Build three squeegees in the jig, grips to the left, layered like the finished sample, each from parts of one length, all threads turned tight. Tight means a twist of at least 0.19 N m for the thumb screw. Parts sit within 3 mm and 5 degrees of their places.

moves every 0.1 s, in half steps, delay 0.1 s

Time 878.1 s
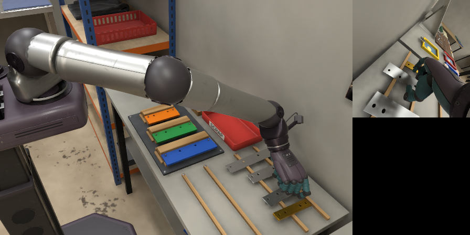C538 R582669384501600498548497413026t516519607i516575607m507544574r490540566l478539559e494574378

hold
hold
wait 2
R497498502
R495498503
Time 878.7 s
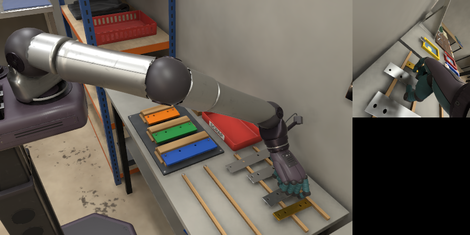C538 R582670384502600497548497413026t516519607i516575607m507544574r490540566l478539559e494574379

hold
hold
hold
R496502498
R495506496
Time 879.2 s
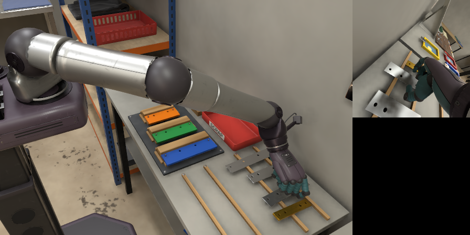C538 R581670385502600497548497413026t516519607i516575607m507544574r490540566l478539559e494574379

R495512496
R496516498
R497514499
R497508499
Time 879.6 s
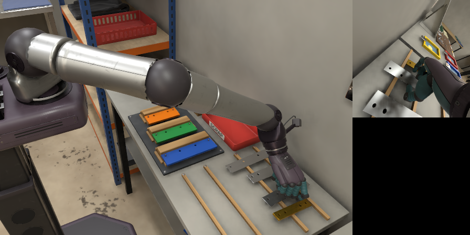C538 R581672384501600497548497413026t516519607i516575607m507544574r490540566l478539559e494575379

R499502498
hold
hold
Rt501504499i501495500
hold
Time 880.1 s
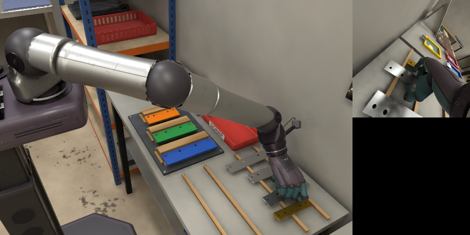C538 R581673384502600497548497413026t516519607i516575607m507544574r490540566l478539559e494576379

hold
Rt500502500i500495500
Ri500495500
Rt499497500i499500500
